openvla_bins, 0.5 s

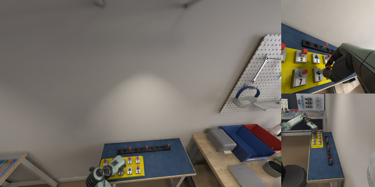R -152 567 715, 19 82 54, 51 -55 66, 0, tips 20 43 148, 22 70 150, 8 54 76, -14 51 68. Base. Head -5 31. Camera 921, 0 -85 -52

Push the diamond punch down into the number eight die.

127 128 128 130 132 121 0 128 128 128 128 128 128 128 128 128 128 128 128 128 128 128 128 128
